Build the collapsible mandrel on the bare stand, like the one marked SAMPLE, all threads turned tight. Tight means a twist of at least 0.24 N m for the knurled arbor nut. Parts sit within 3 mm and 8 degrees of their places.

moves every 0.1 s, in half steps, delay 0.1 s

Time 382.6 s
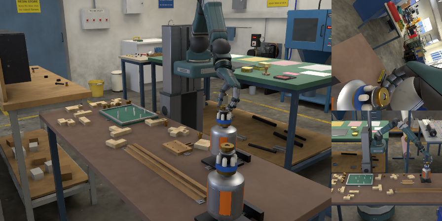C517 R554583534470594484547500412042t515518625i522576625m504575626e548482638

Rt500505500i500494500m500495500
Rt500505500i500493500m500495500
Rt500505500i500493500m500495500
Rt500501500i500493500m500495500
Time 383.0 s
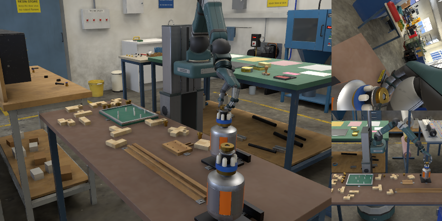C517 R554583534470594484547500412031t515523625i522570626m504569625e548482638

Ri500498499m500495499
Rt500508498i499493498m500498499
Rt501521494i499487496m500496498
R499500502t503530490i499480494m500492497
Rt502524493i499483495m500493498
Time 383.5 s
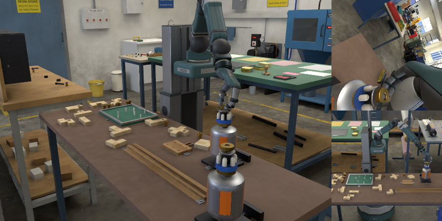C517 R554583534470594484547500412027t515525624i521568626m504567625e548482638

hold
hold
Rt503523493
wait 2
R498498499503510492500
R497498498507520483500
R495498497508526481500t504525492i499482494m501493497
